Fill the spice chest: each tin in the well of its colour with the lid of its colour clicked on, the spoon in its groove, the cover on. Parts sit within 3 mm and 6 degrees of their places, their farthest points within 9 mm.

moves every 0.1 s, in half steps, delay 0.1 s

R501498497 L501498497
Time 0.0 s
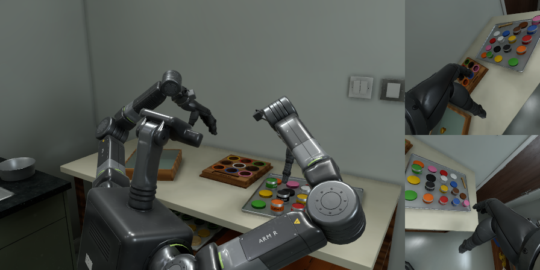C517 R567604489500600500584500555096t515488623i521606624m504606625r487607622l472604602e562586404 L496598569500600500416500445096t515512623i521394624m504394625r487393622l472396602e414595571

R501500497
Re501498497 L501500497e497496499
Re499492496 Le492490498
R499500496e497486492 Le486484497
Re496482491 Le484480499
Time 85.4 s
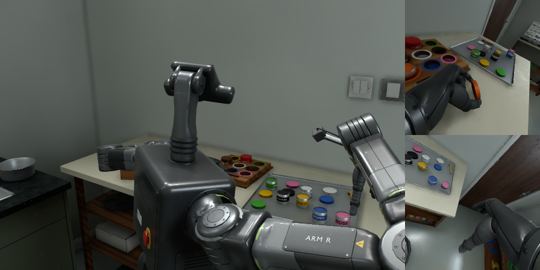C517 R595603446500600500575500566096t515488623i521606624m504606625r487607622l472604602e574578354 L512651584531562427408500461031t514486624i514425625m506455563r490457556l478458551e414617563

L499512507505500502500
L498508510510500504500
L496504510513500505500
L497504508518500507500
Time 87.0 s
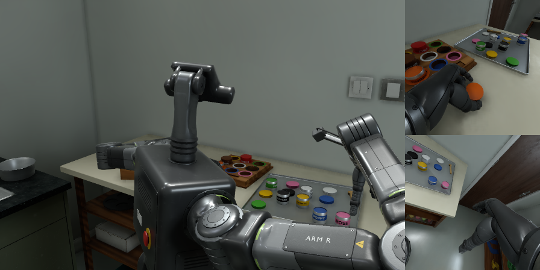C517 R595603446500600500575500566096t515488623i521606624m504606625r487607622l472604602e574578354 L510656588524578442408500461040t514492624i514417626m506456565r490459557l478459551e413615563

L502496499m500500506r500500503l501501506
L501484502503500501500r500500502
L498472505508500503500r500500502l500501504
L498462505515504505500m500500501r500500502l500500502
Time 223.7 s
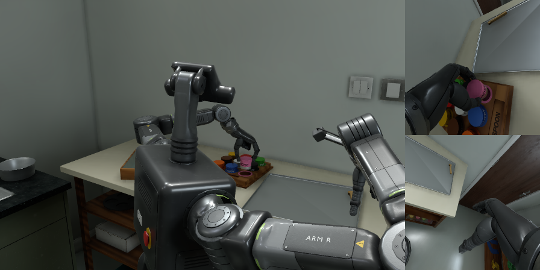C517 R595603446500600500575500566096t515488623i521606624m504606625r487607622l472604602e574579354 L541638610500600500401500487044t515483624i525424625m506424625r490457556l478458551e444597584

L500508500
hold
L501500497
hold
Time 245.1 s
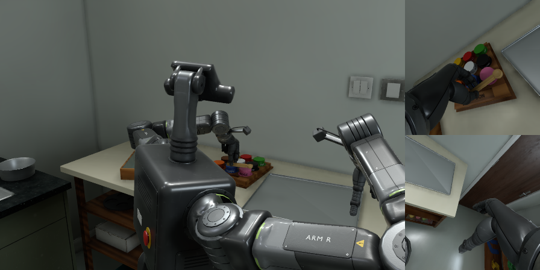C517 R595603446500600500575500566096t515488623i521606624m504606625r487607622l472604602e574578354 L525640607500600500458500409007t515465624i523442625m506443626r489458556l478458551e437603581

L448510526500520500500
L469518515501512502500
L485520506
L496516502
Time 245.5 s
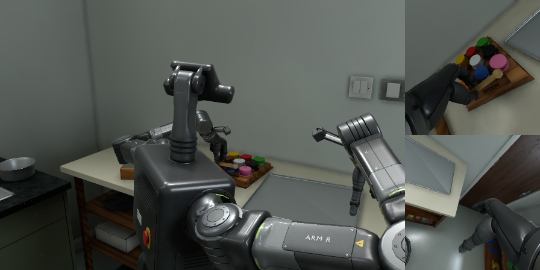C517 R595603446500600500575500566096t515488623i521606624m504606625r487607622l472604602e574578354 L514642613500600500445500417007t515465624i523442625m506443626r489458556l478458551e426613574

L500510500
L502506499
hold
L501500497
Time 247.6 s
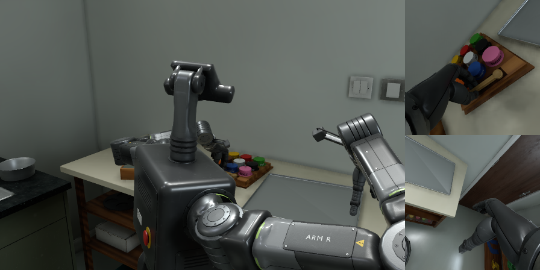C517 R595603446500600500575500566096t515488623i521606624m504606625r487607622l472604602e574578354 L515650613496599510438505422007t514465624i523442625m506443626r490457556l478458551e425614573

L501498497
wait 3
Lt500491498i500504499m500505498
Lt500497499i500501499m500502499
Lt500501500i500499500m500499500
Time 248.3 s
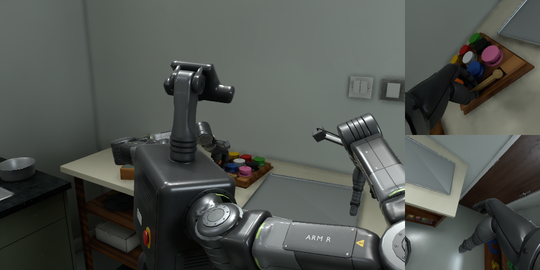C517 R595603446500600500575500566096t515488623i521606624m504606625r487607622l472604602e574578354 L515650613496599510438505422008t514466625i524442625m506443626r490457556l478458551e425614573

Lt500501500i500498500m500499500
Lt500501500i500498500m500498500
Lt500502500i500497500m500498500
Lm500498500
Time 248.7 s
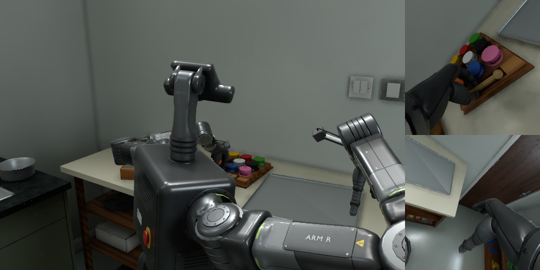C517 R595603446500600500575500566096t515488623i521606624m504606625r487607622l472604602e574578354 L515650613496599510438505422011t514467625i524440625m506441626r490457556l478458551e425614573

Li500499500m500497499r500501501l500501501
L500496500r500500503l500501504
L500486500t500499499r500500504
L501474497t501499500r500501503
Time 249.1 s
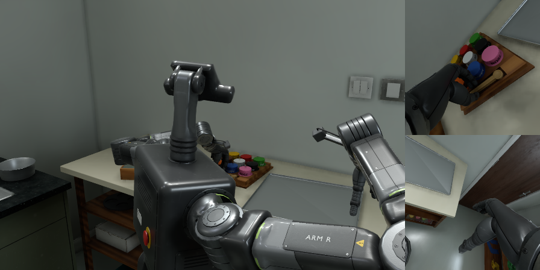C517 R595603446500600500575500566096t515488623i521606624m504606625r487607622l472604602e574578354 L515650613496599510438505422015t514469625i524439625m506438625r490458558l478459554e425614573

L501452497r500503504l500500503
L497436499t500503500i500497500m500497500r500502504l500500502
L473426509498500501500t500509500i500491500m500492500r500501505
L448430520497500499500t500511500i500488500m500489500r500500502l501500501e487522486
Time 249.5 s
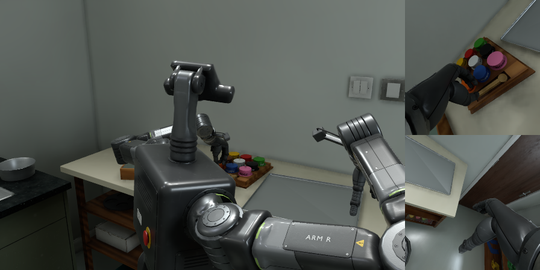C517 R595603446500600500575500566096t515488623i521606624m504606625r487607622l472604602e574578354 L514641613496599510438505422017t515469624i524437625m506437625r490460563l478460557e426613574

L420452532497500497500r500500502l501500501e472538470
L402478539497500497500e463544459
L392494541496500500500l500500501e462542455
L392496541496500500500l500501501e470536460
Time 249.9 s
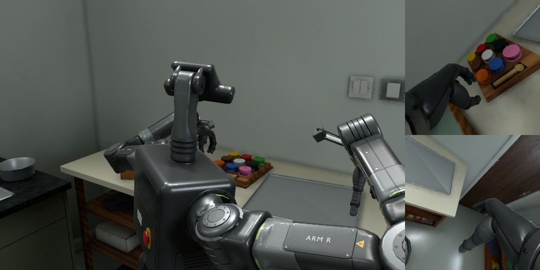C517 R595603446500600500575500566096t515488623i521606624m504606625r487607622l472604602e574578354 L498633619497600507438504422037t515479625i524427625m506427625r490460566l478460558e421619569

L396496542e474528465
L394496542497500499500e479522470
L393496541496500500500l501501501e483516475
L395496540496500500500e486506482
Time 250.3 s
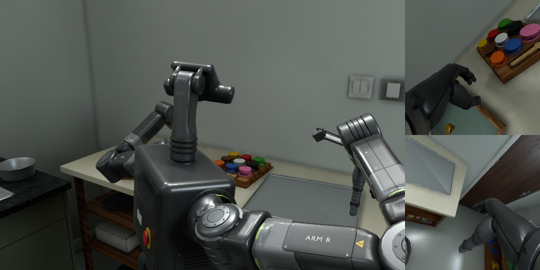C517 R595603446500600500575500566096t515488623i521606624m504606625r487607622l472604602e574578354 L476632628498600505438503422038t515479625i524426625m506427625r490460566l478461559e415625561

L396496542497500499500e490504487
L396498542497500499500
L400496540497500499500
L409496536
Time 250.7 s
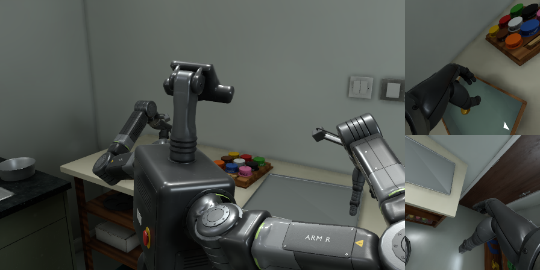C517 R595603446500600500575500566096t515488623i521606624m504606625r487607622l472604602e574578354 L455632636500600502438501422038t515480625i524426625m506427625r490460566l479461560e413626558

L427496528498500501500
L448496520498500501500
L469496513
L482496508
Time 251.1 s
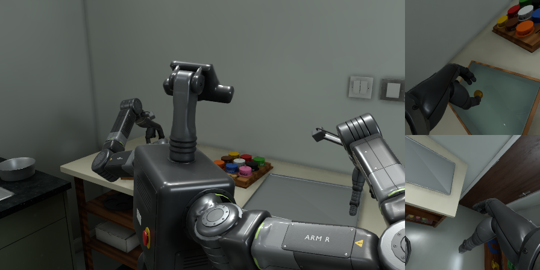C517 R595603446500600500575500566096t515488623i521606624m504606625r487607622l472604602e574578354 L441632641500600500438500422038t515480625i524426625m506427625r490460566l479461560e412623559

L491498504
L496498502
hold
hold
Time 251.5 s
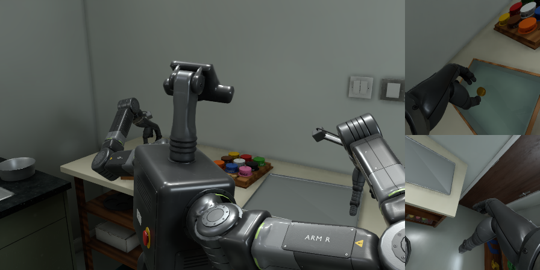C517 R595603446500600500575500566096t515488623i521606624m504606625r487607622l472604602e574578354 L439632642500600500438500422038t515480625i524426625m506427625r490460566l479461560e412622559

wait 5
L515498494t500494500i500505500m500505500e506508504
L532498489i500509500
L558498478500498500500i500504500m500505500
L580496468t500495500i500504500m500505500
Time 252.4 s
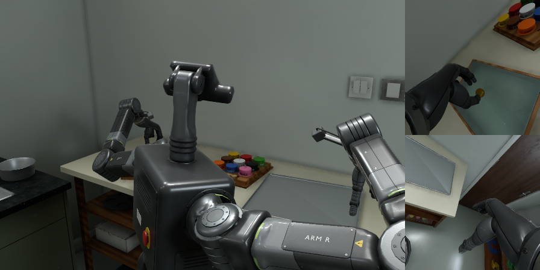C517 R595603446500600500575500566096t515488623i521606624m504606625r487607622l472604602e574578354 L441632642500600500438500422030t515476625i524431625m506430625r490460566l479461560e413623560

L598496461500498500500t500497499i500501500m500502499
L606498458500496500500t501493498i500503499m500503498r500500498l500499498
L611498455t500501500i500499500m500501500r500500501l500499500e509506507
L611498455501496497500t500497500i500501500m500502500r500499500e514502513
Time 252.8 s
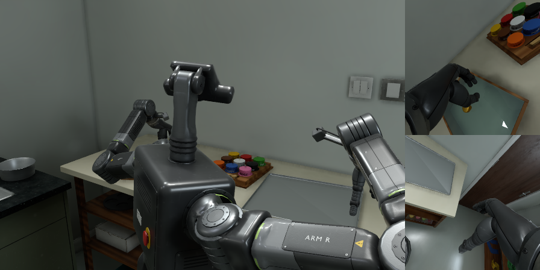C517 R595603446500600500575500566096t515488623i521606624m504606625r487607622l472604602e574578354 L456632636500600501439500421022t515471624i524434625m506434625r490460566l479461560e413625559

L612498457t500495499i500502500m500503500r500499498l500500499e517496519
L610498458499498498500t501490497i499505499m500505498r500500497l501500497e519488525
L611498455500498500500t500502501i500499501m500499501r500500501l500501501e524480531
L611496455500496500500i500499501m500498501r500500502l500500501e526474535
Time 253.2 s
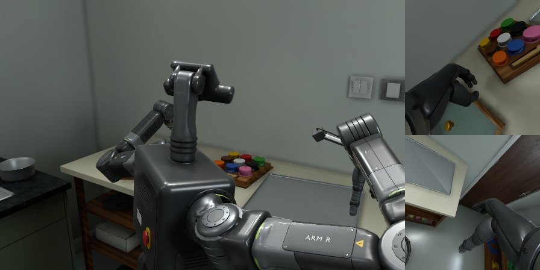C517 R595603446500600500575500566096t515488623i521606624m504606625r487607622l472604602e574578354 L480632626500600501441501419013t516465623i523437625m506437624r490459564l479460558e416624562

L610498456502496499500t499507502r500500502l500500502e532468539
L608502457
L598522461499498498500
L583542465499498498500
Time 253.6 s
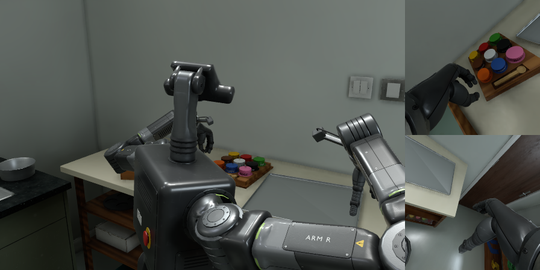C517 R595603446500600500575500566096t515488623i521606624m504606625r487607622l472604602e574578354 L502632618500600502443502418019t515470624i523435626m506436625r490460566l478461559e422618570

L555552477
L527548487
L509536496e499504498
L501524497e498508496
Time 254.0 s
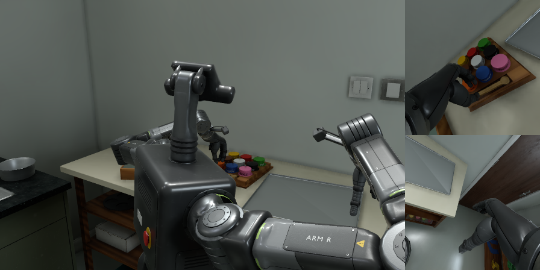C517 R595603446500600500575500566096t515488623i521606624m504606625r487607622l472604602e574578354 L514641613501600502444502418020t515470624i523435626m506436625r490460566l478461559e425613573

L502512499e501510497
L501506497e499502498
hold
hold
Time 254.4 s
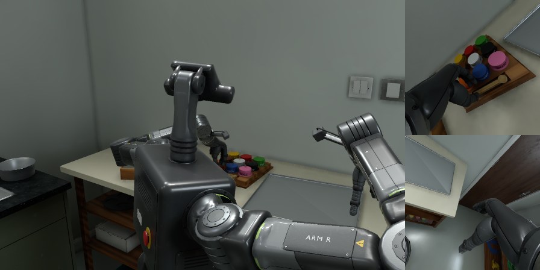C517 R595603446500600500575500566096t515488623i521606624m504606625r487607622l472604602e574578354 L514645613501600501444502417020t515470624i523435626m506436625r490460566l478461559e425614573

L502498499
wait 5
L499500498
hold
hold
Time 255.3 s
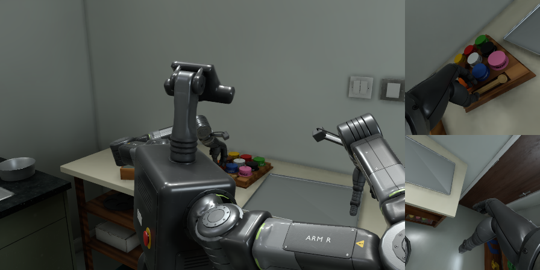C517 R595603446500600500575500566096t515488623i521606624m504606625r487607622l472604602e574578354 L514646613501600501444502418020t515470624i523435626m506436625r490460566l478461559e425614573

hold
L499508498
L499520498
L499524498
L502518499t500497500i500503500m500502500
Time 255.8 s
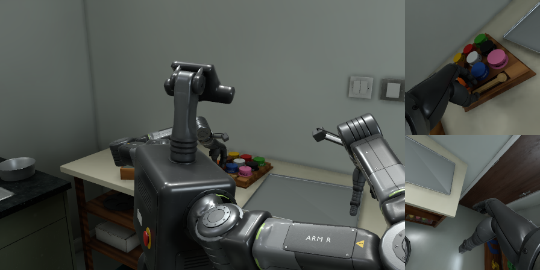C517 R595603446500600500575500566096t515488623i521606624m504606625r487607622l472604602e574578354 L514648613501600501443502418020t515470624i523435626m506436625r490460566l478461559e424614572

L502510499t500495500i500506500m500504500
Lm500504500
L499500498t500496500i500506500m500504500
Lt500496500m500505500
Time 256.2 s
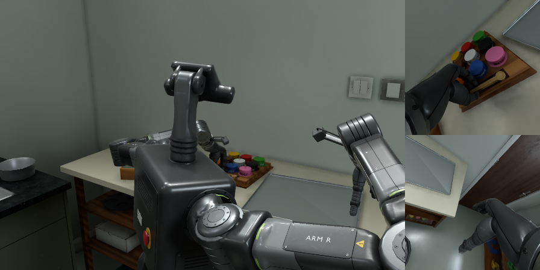C517 R595603446500600500575500566096t515488623i521606624m504606625r487607622l472604602e574578354 L514650613501600501443502418013t515467624i523439626m506438625r490460566l478461559e424614572

Lt500499500i500502499m499500500
L502500499t500496498i500503498m500501499r500500499l500500499
Lt500495498r500500497l501500497
Lt500494498i499504499m500503499
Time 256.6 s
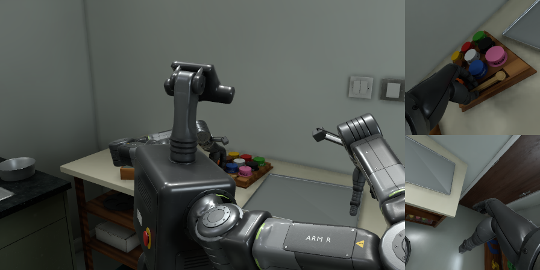C517 R595603446500600500575500566096t515488623i521606624m504606625r487607622l472604602e574578354 L514651613501600501444502418009t515465624i524442625m506441625r490460566l478461559e424614572

Lr500500497
Lt501494499r500500497l500500498
Ll500500498
L500498500r500499498
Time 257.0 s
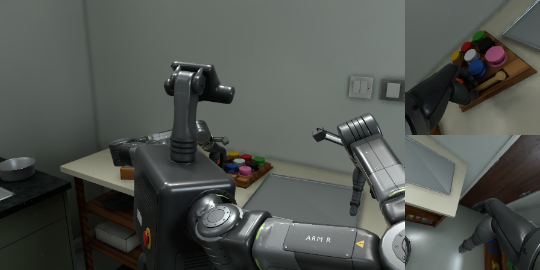C517 R595603446500600500575500566096t515488623i521606624m504606625r487607622l472604602e574578354 L514651613501600501444502417007t515465624i523443625m506442625r490460562l479461556e424614572

L498498501r500499498l500499498
hold
hold
hold
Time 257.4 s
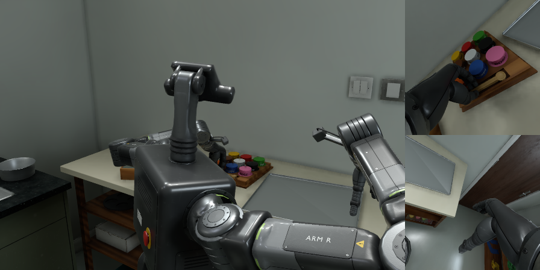C517 R595603446500600500575500566096t515488623i521606624m504606625r487607622l472604602e574578354 L513650613501600502443502418007t515464624i523443625m506442625r490459559l478460553e423615572

hold
Lt500496499i500503500m500501500
Lt500499500i500501500
Lt500501500i500499500m500499500
Lt500501500
Lt500502500i500498500m500497500
Lt500502500i500498500
hold
Lm500498500
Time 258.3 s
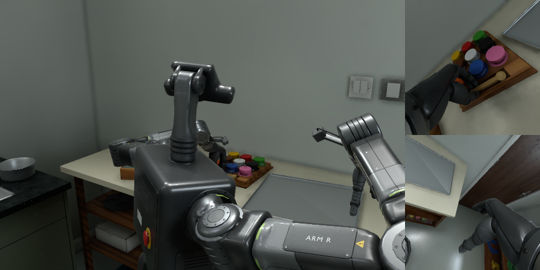C517 R595603446500600500575500566096t515488623i521606624m504606625r487607622l472604602e574578354 L513651613501600501443502418011t515467625i524440626m506440625r490459559l478460553e423615572

L500496500m500498500
L500486500m500498500
L500470500
L499446498e511502506
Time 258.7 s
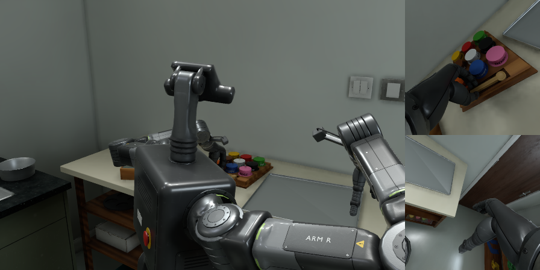C517 R595603446500600500575500566096t515488623i521606624m504606625r487607622l472604602e574578354 L513650613501600502444502418013t515467624i524440626m506438625r490459559l478460553e423615572

L494426500t500503500i500497500m500498500r500500502l500500502
L466424512t500508500i500491500m500492501r500501503
L433436526t500512500i500488500m500489501r500502503
L403460537498502501500r500501503l500500502e468538466
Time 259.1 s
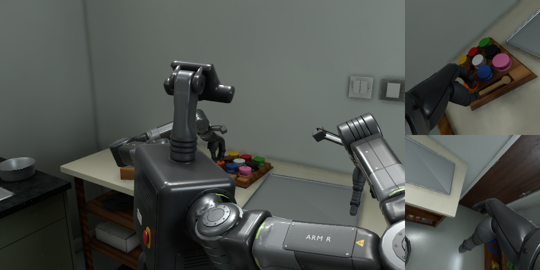C517 R595603446500600500575500566096t515488623i521606624m504606625r487607622l472604602e574578354 L511638614501600502443502418019t515470625i524437626m506435625r490459561l478460555e424615572

L390480542499504503500m500496500e466542460
L384494544499504503500r500500502e468538459
L386496544r500500502l500500502e471528462
L386498544500504500500e474522465
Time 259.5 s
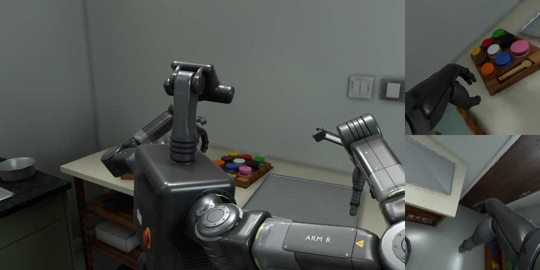C517 R595603446500600500575500566096t515488623i521606624m504606625r487607622l472604602e574578354 L490633622501600501442501419037t515480624i524427626m506427626r490460564l478460557e418622565

L386496544500504500500e480514474
L384496544501504502500r500499501l501501502e486508482
L386496544499504503500e491504489
L389496545l501501501
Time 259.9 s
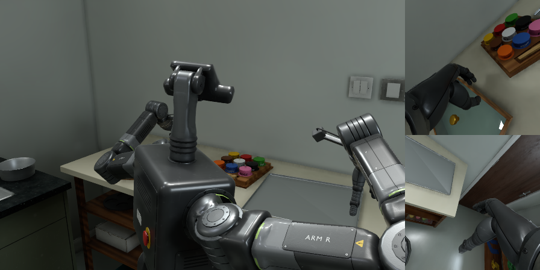C517 R595603446500600500575500566096t515488623i521606624m504606625r487607622l472604602e574578354 L467632631501600501440501420038t515480624i524427626m506427626r490460565l478460559e414625559

L394496542501502502500
L413496535501502502500
L434496524
L459496515501502502500
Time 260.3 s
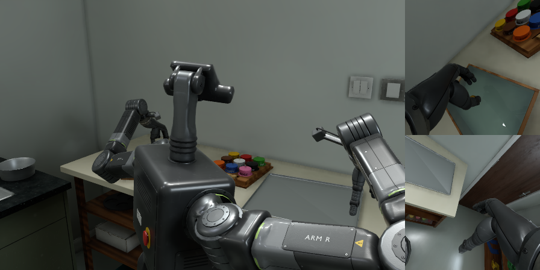C517 R595603446500600500575500566096t515488623i521606624m504606625r487607622l472604602e574578354 L448632639501600500439500421038t515480624i524427626m506427626r490460566l479461560e413624559

L476496510
L490498507
L494498502
hold
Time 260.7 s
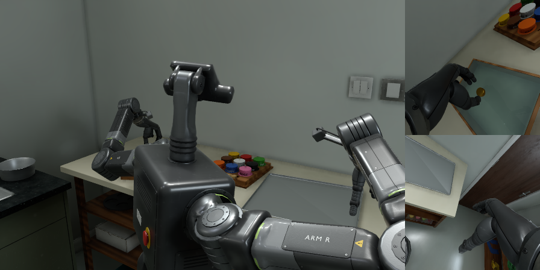C517 R595603446500600500575500566096t515488623i521606624m504606625r487607622l472604602e574578354 L439632642500600500438500422038t515480624i524427626m506427626r490460566l479461560e412622560

hold
hold
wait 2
L504498500
hold
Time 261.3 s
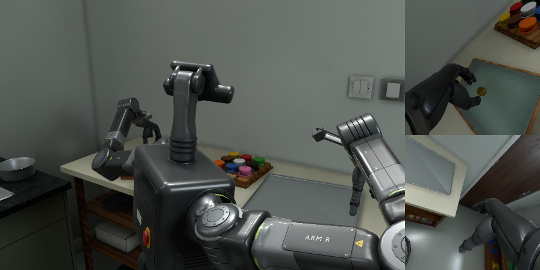C517 R595603446500600500575500566096t515488623i521606624m504606625r487607622l472604602e574578354 L439632642500600500438500422038t515480624i524427626m506427626r490460566l479461560e412622559

L504496500
L504496498
hold
hold
L502514499
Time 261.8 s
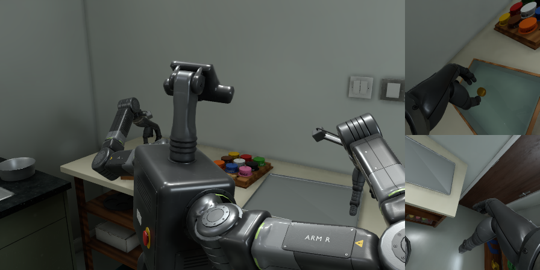C517 R595603446500600500575500566096t515488623i521606624m504606625r487607622l472604602e574578354 L439632643500600500438500422038t515480624i524427626m506427626r490460566l479461560e412622560

L502532499
L502548499e501528487
L504552498
L504542498
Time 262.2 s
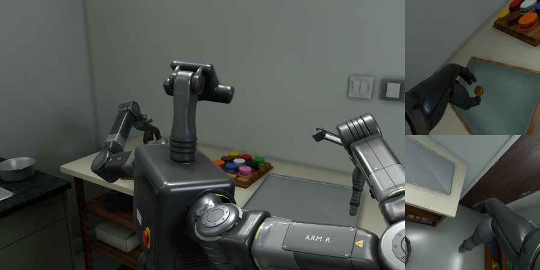C517 R595603446500600500575500566096t515488623i521606624m504606625r487607622l472604602e574578354 L439637643500600500438500422038t515480624i524427626m506427626r490460566l479461560e412624558

L504526498t500497500i500504500m500503500
L502512499t500494500i500506500m500505500
L502504499i500506500m500506500
L502500499t500495500i500507500m500506500
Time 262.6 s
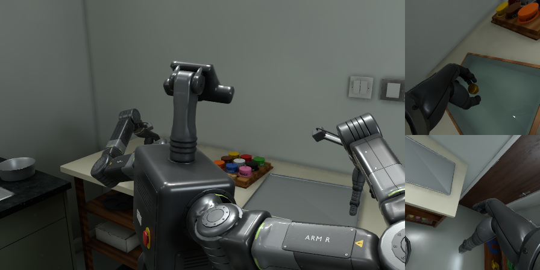C517 R595603446500600500575500566096t515488623i521606624m504606625r487607622l472604602e574578354 L439644642500600500438500422035t515479624i524429626m506428626r490460566l479461560e412628556

Lt500496500i500507500m500506500
Lt500496500i500507500m500506500
Lt500495500i500507500m500506500
Lt500500499i500502500m500506500
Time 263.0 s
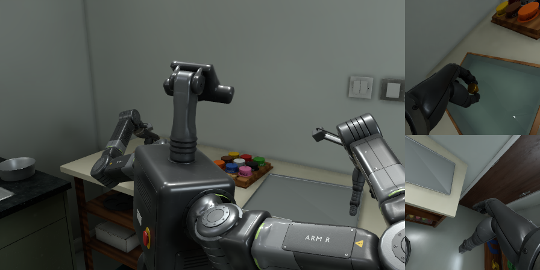C517 R595603446500600500575500566096t515488623i521606624m504606625r487607622l472604602e574578354 L439645643500600500438500422020t515472625i524438626m506437626r490460566l479461560e412628556

Lt500501500i500501499m500506500
Lt500497499i499505498m500501499
Lt501491498i499507498m500501498r500500499l500500499
Lt501487497i499508498m500502498r500500497l500500497
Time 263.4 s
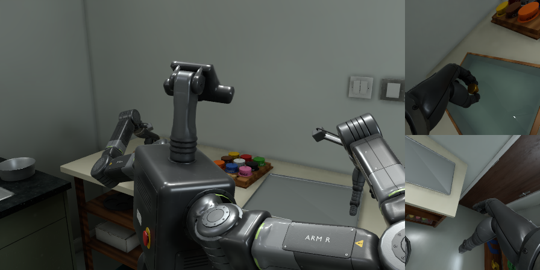C517 R595603446500600500575500566096t515488623i521606624m504606625r487607622l472604602e574578354 L439645643500600500438500422017t515473625i524439626m506442626r490460566l479461560e412628556

Lt501486497i499508498m500504498
Lm500504499r500500497
Lm500504498r500500497l501499498
Ll501499498
L504492498i498509497r500500497l501499498
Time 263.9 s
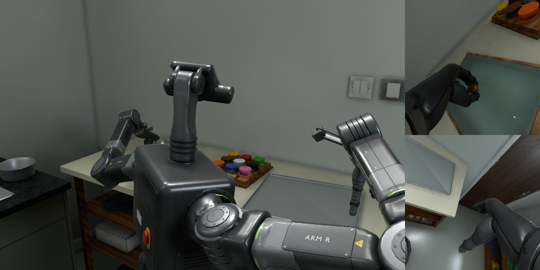C517 R595603446500600500575500566096t515488623i521606624m504606625r487607622l472604602e574578354 L439645642500600500438500421014t515471624i525441626m506443625r490460562l479460556e412628556

L504486498r500500497l500500498
L504470498
L504452498m499505498r500499497l500500498
L516436496
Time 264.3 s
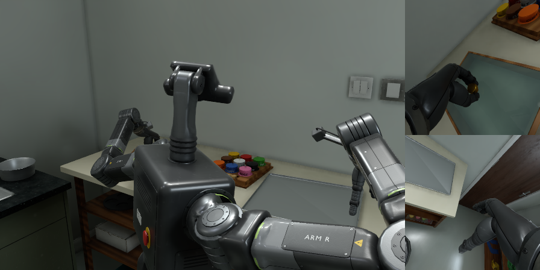C517 R595603446500600500575500566096t515488623i521606624m504606625r487607622l472604602e574578354 L439642643500600500438500422014t514470624i524441626m506442625r491460559l479460554e412627556

L534422494
L562430491500506500500t503488497r499499499l500499499e517474530
L584454488500514500500e522488527
L598480485500520500500
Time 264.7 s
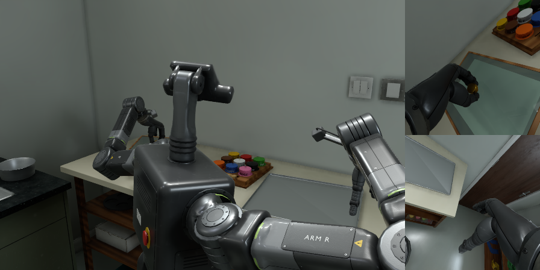C517 R595603446500600500575500566096t515488623i521606624m504606625r487607622l472604602e573578353 L447630641500600500436500423013t514470624i524441626m506443625r490459557l479459552e413622561

L604492484500520500500r500499499l500499499
L604496484500518500500
L606496484500516500500
L606496484500516500500e527486528
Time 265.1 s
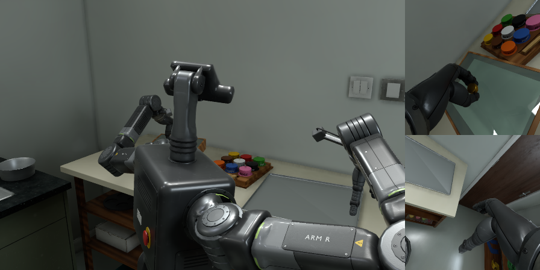C517 R595603446500600500575500566096t515488623i521606624m504606625r487607622l472604602e574578353 L466629639500600500427500432013t515471624i524441626m506443625r490458556l478458551e417620565

L606494484500516500500
L606494484500516500500
L606496484500516500500
L604496484500516500500
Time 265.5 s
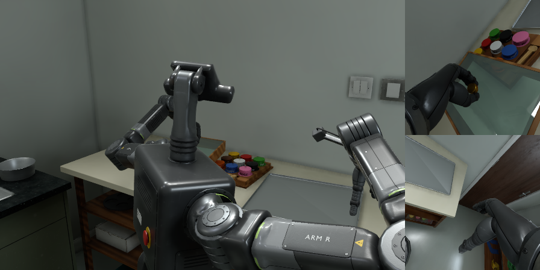C517 R595603446500600500575500566096t515488623i521606624m504606625r487607622l472604602e574578353 L487629636499600500420499440013t515470624i524441626m506443625r490458556l478458551e422616570

L604494484502516499500e537470530
L605494482501516497500e544468533
L606494484501516497500
L601494483500516500500
